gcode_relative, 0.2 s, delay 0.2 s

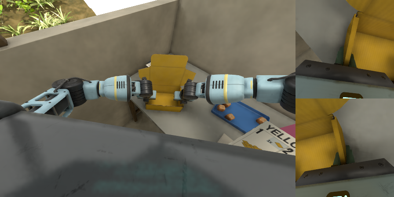R 537 -141 22, 38 2 -93, 7 -100 1, 10. L 515 78 21, 37 3 -93, 7 -100 0, 9. Base. Camera 132 12 588, 55 9 -83, 16 -99 0

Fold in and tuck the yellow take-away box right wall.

T1 G91 G1 X-13.0 Y-13.9 Z0.4 A0.0 B0.0 C0.0 S10.0
T2 G91 G1 X-14.0 Y-13.1 Z0.1 A0.0 B0.0 C0.0 S7.5
